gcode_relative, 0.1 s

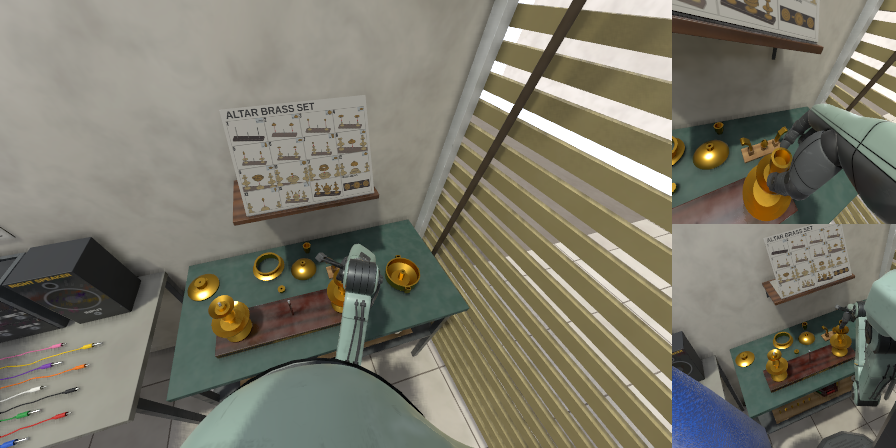R 519 -138 274, 23 26 -94, 73 -68 -1, 27, tips 21 24 149, 23 88 150, 8 53 81, -13 50 73. Base. Head -12 46. Camera 108 -17 937, 67 -15 -72, -21 -98 0

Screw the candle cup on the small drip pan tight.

G91 G1 X0.0 Y0.0 Z0.0 A0.0 B0.0 C0.0 S26.1
M100 (middle) -1.0 -0.4 3.2
M100 (ring) 0.0 0.5 1.1
